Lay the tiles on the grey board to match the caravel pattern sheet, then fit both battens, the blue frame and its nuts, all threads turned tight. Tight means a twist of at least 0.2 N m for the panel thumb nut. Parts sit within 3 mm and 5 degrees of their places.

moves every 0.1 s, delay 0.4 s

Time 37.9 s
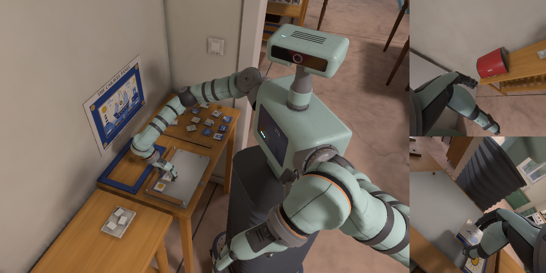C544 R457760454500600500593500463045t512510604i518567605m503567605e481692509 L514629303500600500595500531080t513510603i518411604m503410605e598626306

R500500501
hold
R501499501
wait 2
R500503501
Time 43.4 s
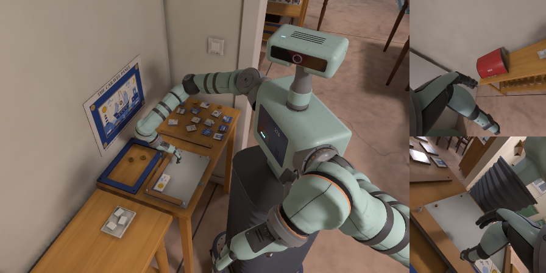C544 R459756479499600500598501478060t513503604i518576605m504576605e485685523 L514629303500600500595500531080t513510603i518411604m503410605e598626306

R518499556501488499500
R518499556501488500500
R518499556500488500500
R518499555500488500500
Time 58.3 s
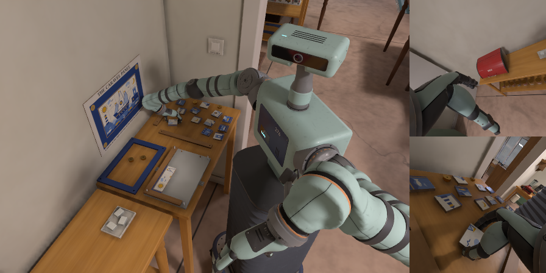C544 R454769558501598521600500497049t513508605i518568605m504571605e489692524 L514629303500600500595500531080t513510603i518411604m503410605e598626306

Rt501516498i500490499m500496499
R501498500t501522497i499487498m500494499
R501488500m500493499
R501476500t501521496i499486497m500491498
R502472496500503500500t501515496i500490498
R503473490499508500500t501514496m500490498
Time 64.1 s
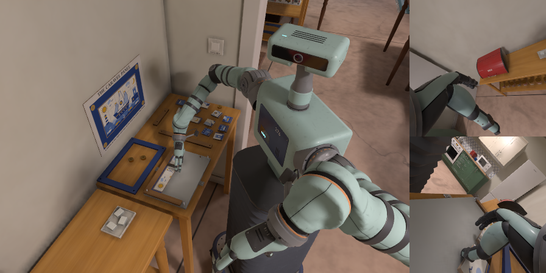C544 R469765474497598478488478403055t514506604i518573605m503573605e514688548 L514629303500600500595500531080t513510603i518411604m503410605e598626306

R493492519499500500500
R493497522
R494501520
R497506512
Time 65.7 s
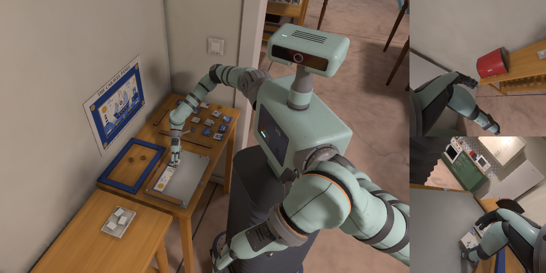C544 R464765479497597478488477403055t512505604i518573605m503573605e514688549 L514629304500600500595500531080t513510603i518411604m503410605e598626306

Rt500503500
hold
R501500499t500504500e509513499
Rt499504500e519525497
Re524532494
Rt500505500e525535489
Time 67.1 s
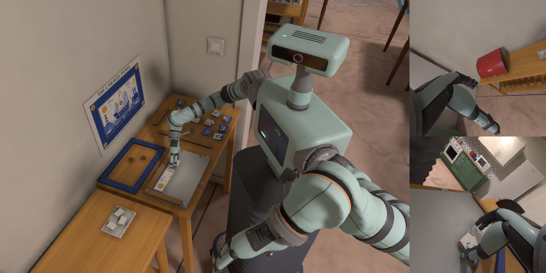C544 R464765478497597478489477403056t513504604i518573605m503573605e530712538 L514629304500600500595500531080t513510603i518411604m503410605e598626306

R500500502t500503500i500502500m501503500
R501498504501500500500t500503501
R501490502507500499500i500502500
R501482500512500498500t500500501
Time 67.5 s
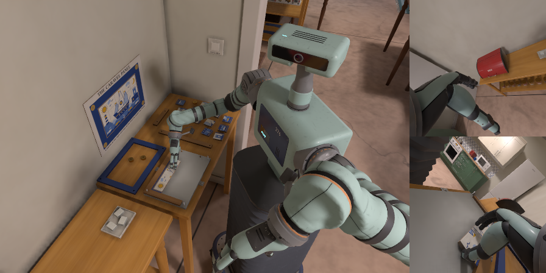C544 R464765478497597478488478403056t512505604i518573605m503573605e533718533 L515629304500600500595500531080t513510603i518411604m503410605e598626306

R502481503513500499500t500497499
R504484510511501499500t500496499
R508489527507503499500e509486516
R513493545504504499500e523485520
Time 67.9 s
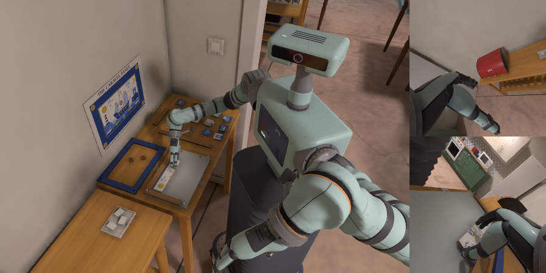C544 R464763479498599485488485402056t513507605i518575605m504575605e532716535 L514629303500600500595500531080t513510603i518411604m503410605e598626306

R517496556501505499500
R518498559500506500500
R517499560500507500500
R517500560501506500500
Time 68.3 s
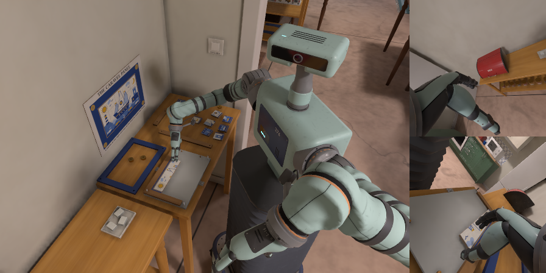C544 R466757487499600499485499401059t512503604i518575605m504575605e531710541 L514629303500600500595500531080t513510603i518411604m503410605e598626306

R517500560501506500500e527488508
R517499560500507500500e524491505
R517499560500507500500
R518500560501506500500
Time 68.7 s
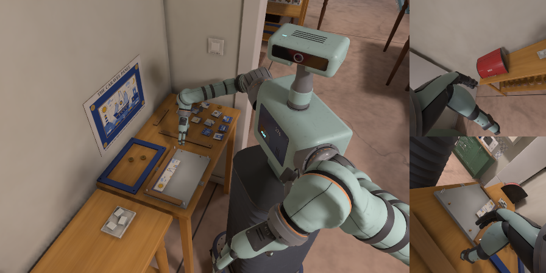C544 R473756510500600499476499403060t512503604i518575605m504575605e545702550 L515629304500600500595500531080t513510603i518411604m503410605e598626306

R518501560501506499500
R516502556500506499500
R512504542501504500500
R507506525501503500500
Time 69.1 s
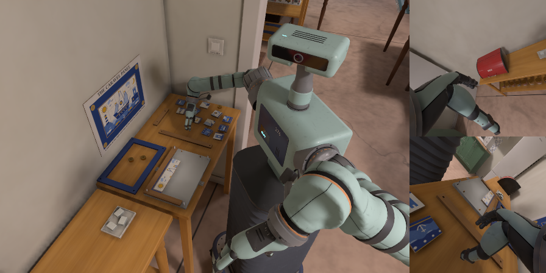C544 R482756539499600499466499406060t512503604i518575605m504575605e556697552 L515629304500600500595500531080t513510603i518411604m503410605e598626306

R503508512
R501510504
R501506500
R500501499
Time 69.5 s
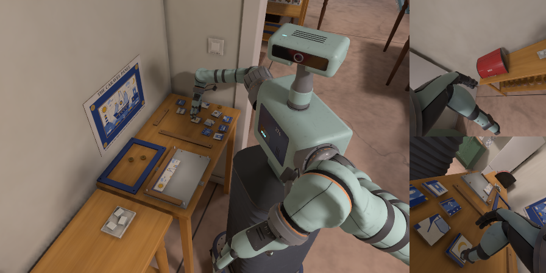C544 R488758560500600499459499409060t512503604i518575605m504575605e558694554 L515629304500600500595500531080t513510603i518411604m503410605e598626306

hold
hold
R500505500
R499512500
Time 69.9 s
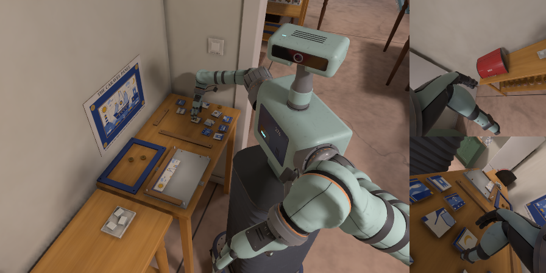C544 R488762562500600500458500409060t512503604i518575605m504575605e556696553 L514629304500600500595500531080t513510603i518411604m503410605e598626306

R499513499
R500512499
R501509500
R500506500
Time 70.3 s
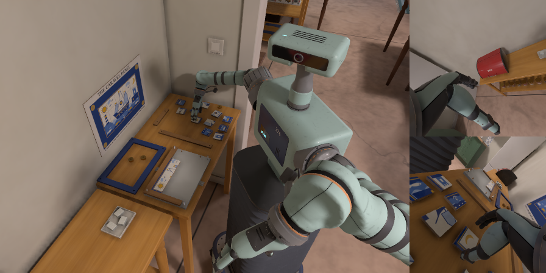C544 R488764562500600500458500409060t512503604i518575605m504575605e556697553 L515629304500600500595500531080t513510603i518411604m503410605e598626306

R500505500
R501504500
R500502500
Rm499500501
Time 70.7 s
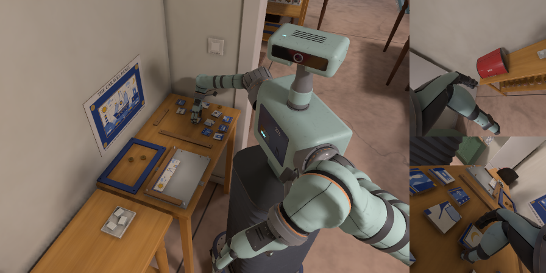C544 R488769562500600500458500409060t512503604i518575605m504575605e554700551 L514629304500600500595500531080t513510603i518411604m503410605e598626306

hold
hold
R500500500
R500499500m499501501
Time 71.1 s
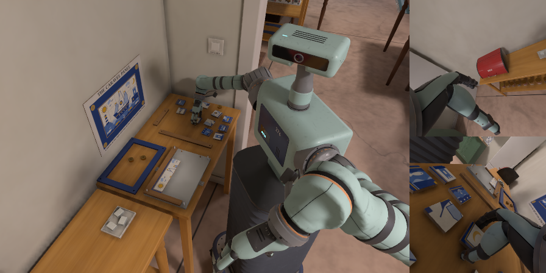C544 R488770562500600500458500409060t512503604i518575605m504575605e553701550 L515629303500600500595500531080t513510603i518411604m503410605e598626306

R500499500
R500499500m500501501
hold
R500499500
Rt500504500i500497500m500498500
Rt500506500i500495500m500495499
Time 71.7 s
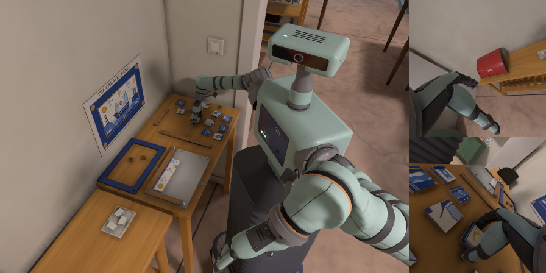C544 R488770562500600500459500409060t512503604i518575605m503575605e553701550 L515629304500600500595500531080t513510603i518411604m503410605e598626306

Rt500506500i500495500
Rt500506500i500495500m500495500
Rt500505500i500495500m500495500
Rt500500501i500495500m500495500
Rt500501500i500499500m501500500
Rt501510499i500496500m500499500
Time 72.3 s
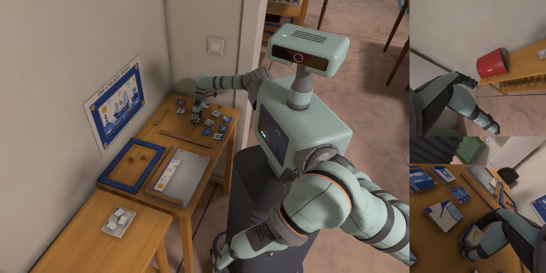C544 R488770562500600500458500409053t513507604i518572605m503572605e553701550 L515629304500600500595500531080t513510603i518411604m503410605e598626306

Rt501519497i500492499m500497499
Rt502523496i500487498m500494499
R500497500t501521497
R500487500i499485498m500492499
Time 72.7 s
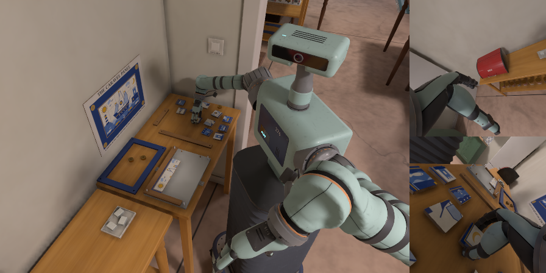C544 R488770562500600500458500409048t512508605i518568605m504569605e553701550 L515629304500600500595500531080t513510603i518411604m503410605e598626306

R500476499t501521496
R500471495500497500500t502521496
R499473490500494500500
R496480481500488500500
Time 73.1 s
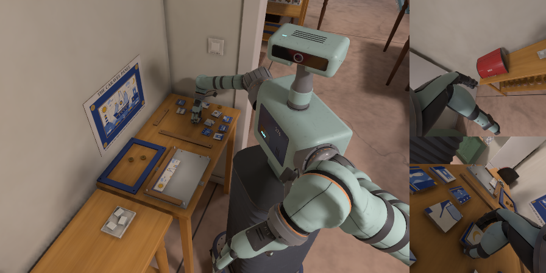C544 R488769562500600500458500409045t513511604i518568605m504569605e553701550 L514629304500600500595500531080t513510603i518411604m503410605e598626306

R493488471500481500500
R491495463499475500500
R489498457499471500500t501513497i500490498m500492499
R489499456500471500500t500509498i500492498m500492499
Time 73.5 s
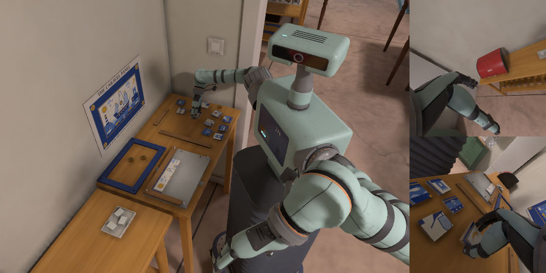C544 R488758559500600501465501406043t513512604i517568605m503566605e557695554 L515629304500600500595500531080t513510603i518411604m503410605e598626306

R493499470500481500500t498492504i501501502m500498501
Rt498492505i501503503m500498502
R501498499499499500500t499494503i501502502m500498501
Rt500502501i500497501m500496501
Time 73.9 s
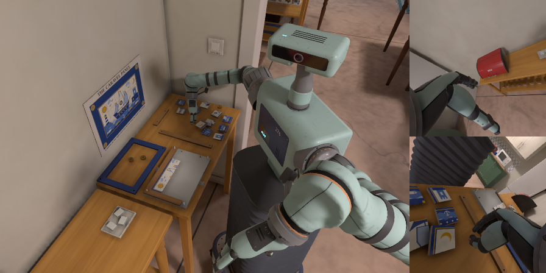C544 R484756544499600501497501400011t515532601i517553603m504560604e550694554 L515629304500600500595500531080t513510603i518411604m503410605e598626306

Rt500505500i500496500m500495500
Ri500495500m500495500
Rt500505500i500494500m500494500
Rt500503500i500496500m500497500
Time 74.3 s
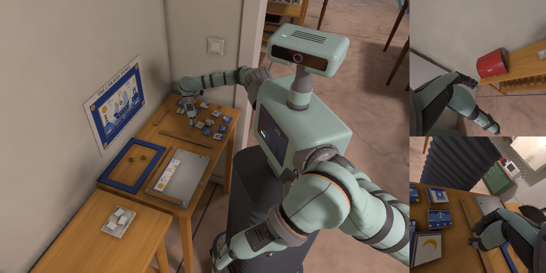C544 R482756537500600501514501401013t513528604i518552605m504555605e545694554 L514629304500600500595500531080t513510603i518411604m503410605e598626306

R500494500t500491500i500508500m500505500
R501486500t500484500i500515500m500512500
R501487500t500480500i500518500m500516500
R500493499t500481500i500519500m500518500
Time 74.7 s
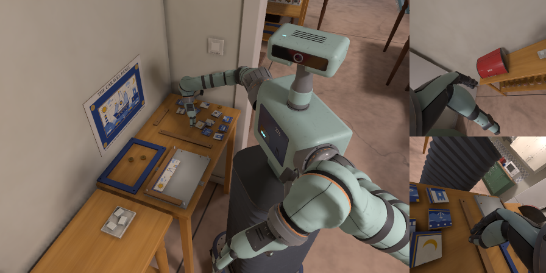C544 R482756537500600500514500401001t513534605i518546606m504548606e545694554 L514629304500600500595500531080t513510603i518411604m503410605e598626306

Rt500485500i500514500m500514500
hold
hold
hold
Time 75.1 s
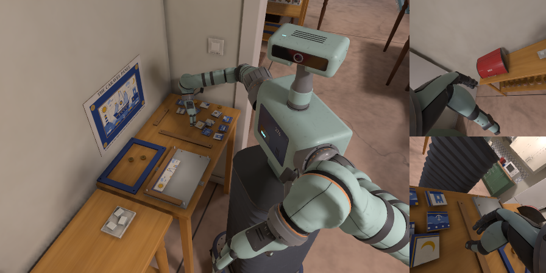C544 R482753537499600500514500401026t513520605i518559606m504559606e546692555 L514629304500600500595500531080t513510603i518411604m503410605e598626306

R503500505500507500500i500501500m500501500
R506501511500515500500
R510502515500522500500
R512504518500527500500
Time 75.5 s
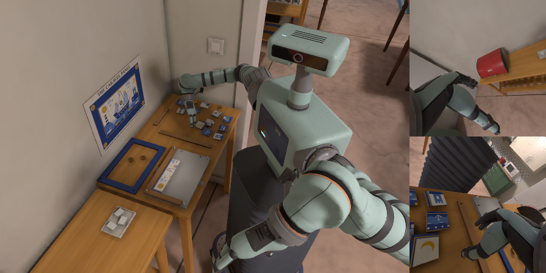C544 R482752537500600500514500401054t513506605i518572606m504572606e546692555 L514629304500600500595500531080t513510603i518411604m503410605e598626306

R512505520500530500500
R512506520500529500500
R510507518500525500500
R508509514500521500500
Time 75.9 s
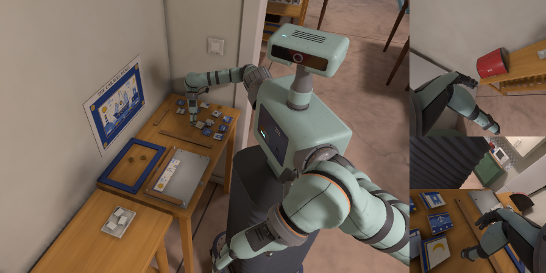C544 R485754542500600500488500401055t513505605i518573606m504573606e552692555 L514629304500600500595500531080t513510603i518411604m503410605e598626306

R505511508500513500500
R501512502
R500507500
R500501500501500500500
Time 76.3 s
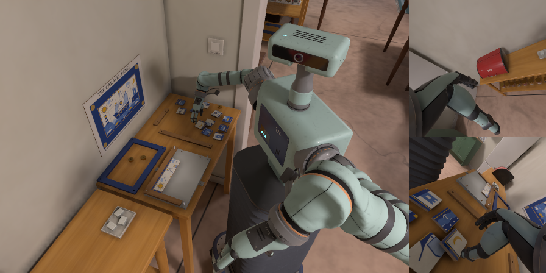C544 R490757550500600500449500414055t513505605i518573606m504573606e564694553 L515629304500600500595500531080t513510603i518411604m503410605e598626306

hold
hold
R498506499500499501500
R497512499500497501500
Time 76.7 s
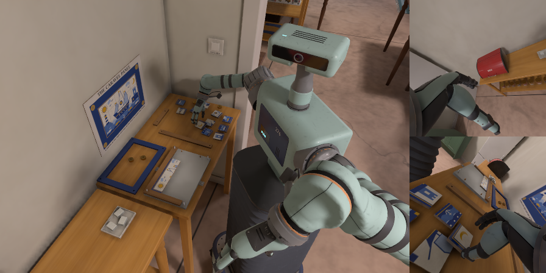C544 R491761551500600500443500418055t513505605i518573606m504573606e567697551 L515629304500600500595500531080t513510603i518411604m503410605e598626306

R497514499
R499513499
R500510499
R500507500
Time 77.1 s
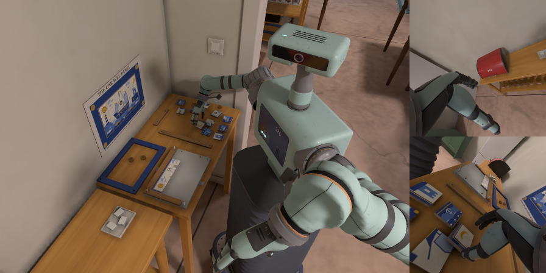C544 R490764551500600500444500417055t513505605i518573606m504573606e566698550 L515629304500600500595500531080t513510603i518411604m503410605e598626306

R500505500
R500504500
R501503500m500501500
hold
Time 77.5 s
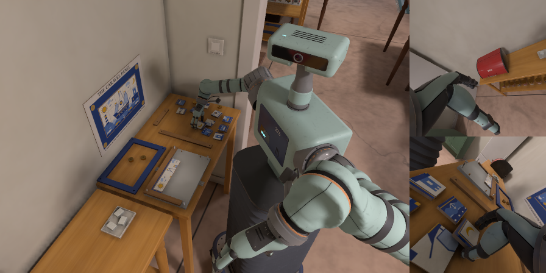C544 R490769551500600500445500416055t513505605i518573606m504573606e564701548 L514629304500600500595500531080t513510603i518411604m503410605e598626306

Ri500501499
hold
hold
R501501500m500502500
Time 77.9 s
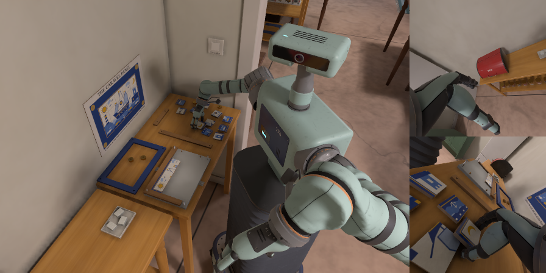C544 R489770551499600500445499416055t513505605i518573606m503573605e563702548 L515629303500600500595500531080t513510603i518411604m503410605e598626306

R501499500t500500499
hold
R500499500m500501501
hold
Rt500500501
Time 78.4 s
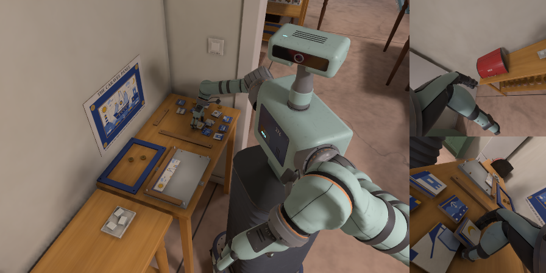C544 R490770551499600500445500416056t512505605i518574605m503573605e563702548 L515629303500600500595500531080t513510603i518411604m503410605e598626306

Rt500505500i500495500m500498500
Rt500507501i500493501m500495500
hold
Rt500501500i500495500m500495500
Rt500499500i500500499m500495500
